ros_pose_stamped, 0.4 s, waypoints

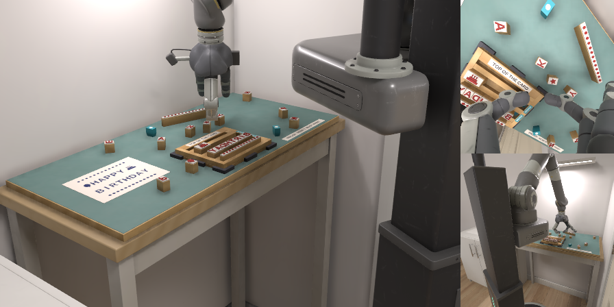R 534 152 936, 4 -2 -100, 90 -43 4, 25, tips 0 -25 158, 30 124 157, 0 23 161, -30 122 160. Base. Camera -675 661 1387, 84 -38 -39, -42 -91 -1
pose: {position: {x: 0.5339, y: 0.1519, z: 0.9355}, orientation: {x: 0.844, y: 0.535, z: 0.012, w: 0.018}}
gripper: {position: 0.0249}
thumb: {thumb_x: 0.0000, thumb_y: -0.0254, thumb_z: 0.1579}
index: {index_x: 0.0303, index_y: 0.1244, index_z: 0.1572}
middle: {middle_x: 0.0000, middle_y: 0.0228, middle_z: 0.1605}
ring: {ring_x: -0.0303, ring_y: 0.1216, ring_z: 0.1598}
base: {forward: 0.0000, left: 0.0000, turn_left: 0.000}

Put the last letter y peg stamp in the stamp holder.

pose: {position: {x: 0.6022, y: 0.1056, z: 0.9302}, orientation: {x: 0.958, y: 0.285, z: 0.001, w: 0.011}}
gripper: {position: 0.0247}
thumb: {thumb_x: 0.0000, thumb_y: -0.0252, thumb_z: 0.1580}
index: {index_x: 0.0303, index_y: 0.1247, index_z: 0.1574}
middle: {middle_x: 0.0000, middle_y: 0.0230, middle_z: 0.1605}
ring: {ring_x: -0.0303, ring_y: 0.1256, ring_z: 0.1558}
